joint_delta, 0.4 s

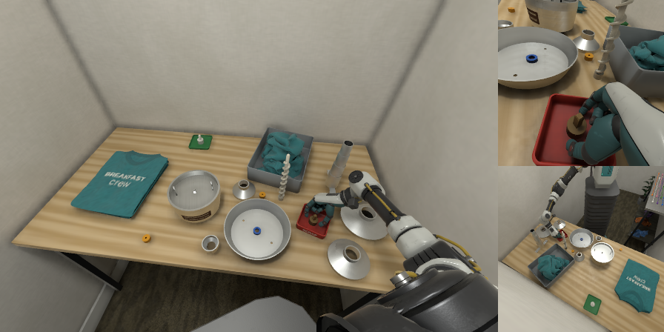R joints 2 47 70 94 -68 -45, 361 -427 23, -18 41 -90, 91 43 1, 28, tips 15 17 124, 14 76 125, 6 44 74, -10 40 66, -21 39 59. Torso joints 446. Base. Head -23 46. Camera 65 -38 750, 64 -27 -72, -39 -92 0

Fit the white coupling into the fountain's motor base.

R499524516514496519501t500500500i500500500m500500500r500500500l500500500 B500500500 E500500
